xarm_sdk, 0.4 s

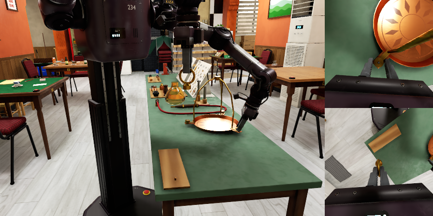R 458 31 394, 0 0 -100, -47 88 0, 6. L 357 491 40, -31 -21 -93, -57 82 0, 32. Base. Camera 955 -445 492, -76 57 -31, 61 79 -3
right.set_servo_cartesian([457.9, 31.2, 394.2, 180.0, -0.2, -151.9])
right.set_gripper_position(49)
left.set_servo_cartesian([357.3, 491.1, 40.1, 179.9, -22.0, -145.2])
left.set_gripper_position(250)
base.move(0.0, 0.0, 0.0)

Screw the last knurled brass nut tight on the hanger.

right.set_servo_cartesian([456.5, 31.7, 395.0, 180.0, -0.2, -151.9])
right.set_gripper_position(0)
left.set_servo_cartesian([356.0, 492.9, 40.5, 180.0, -21.9, -113.0])
left.set_gripper_position(2)
base.move(0.0, 0.1, 0.0)
